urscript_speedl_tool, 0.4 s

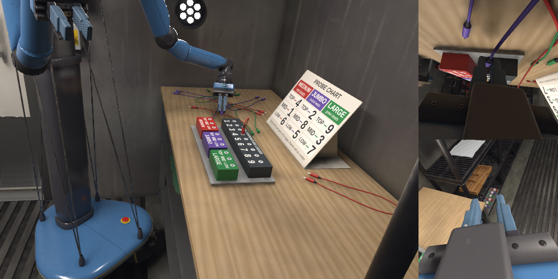R -233 104 611, 58 37 -73, -78 0 -63, 27. L 109 519 1361, -1 75 -66, 100 -2 -3, 10. Base. Camera 581, 4 44 89, 100 -10 0

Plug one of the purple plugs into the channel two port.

speedl(in_tool([0.000, 0.000, 0.000, 0.00, 0.00, 0.00]), a=5) # right
rq_move(182) # right
speedl(in_tool([-0.108, 0.005, -0.102, 0.19, 0.57, 0.46]), a=5) # left
rq_move(255) # left
set_base([0.000, 0.000, 0.000])
